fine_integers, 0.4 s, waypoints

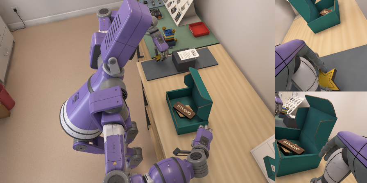R 407 -310 970, 5 45 -89, 65 66 37, 52, tips 15 13 125, 21 80 125, 4 80 125, -12 81 122. L 376 271 935, 0 0 -100, -43 90 0, 33, tips 15 -10 124, 23 -57 126, 3 -58 127, -13 -50 122. Base. Camera 159 -756 1898, 3 64 -77, 98 -16 -10
40695,-30995,96976,-10416,-27603,-6891,5174,1500,1337,12456,2057,8012,12519,368,8010,12508,-1248,8150,12188,37582,27105,93490,6910,-30645,56,3315,1507,-969,12412,2258,-5727,12584,283,-5840,12669,-1260,-4963,12166,0,0,0

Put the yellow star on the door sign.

40740,-31074,96998,-10416,-27604,-6894,5227,1495,1402,12459,2058,7844,12516,366,7924,12505,-1253,8230,12185,37258,25131,97490,6893,-30616,-81,1850,1575,-3248,12118,2072,-4567,12129,412,-4901,12233,-1256,-4935,12155,-2,-17,0
